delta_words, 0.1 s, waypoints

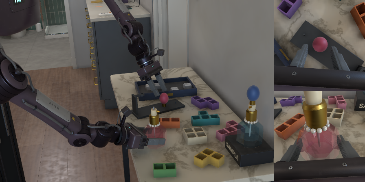R 30 623 1055, 82 34 45, 48 0 -88, 76. L 68 581 1351, 41 87 -29, -57 0 -82, 49. Base. Camera 657, -2 39 92, 100 5 0

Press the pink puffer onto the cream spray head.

R down 1 away 1 tipaway 0 close 11 L right 13 down 28 near 10 tipaway 0 B500499500
